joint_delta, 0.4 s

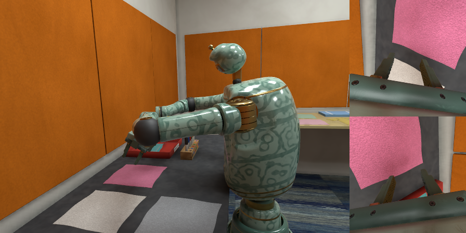R joints 95 26 -90 102 84 -97 17, 585 -81 129, 50 1 -86, 86 2 50, 56. L joints 96 31 -91 105 84 -95 17, 580 107 129, 50 -1 -87, -87 0 -50, 56. Torso joints 256. Base. Camera 98 1038 493, 26 -95 -17, -96 -26 -5

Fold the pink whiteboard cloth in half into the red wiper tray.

R495493502471524505474500 L495492503471524507475500 B500500500
